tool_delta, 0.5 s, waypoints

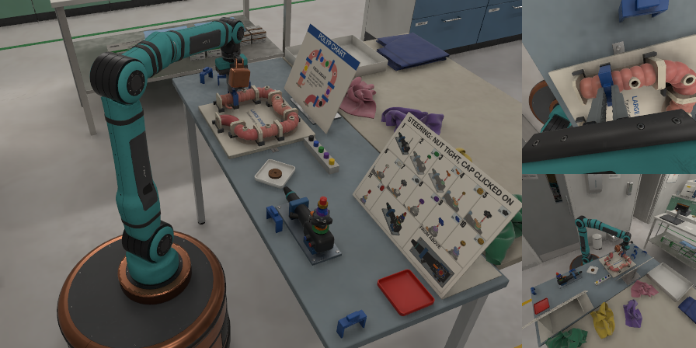R -111 908 1634, 0 100 0, 93 0 38, 11. Base. Camera 1848, 0 63 78, 100 0 0

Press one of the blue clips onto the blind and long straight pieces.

R500500494500500500517 B500500500
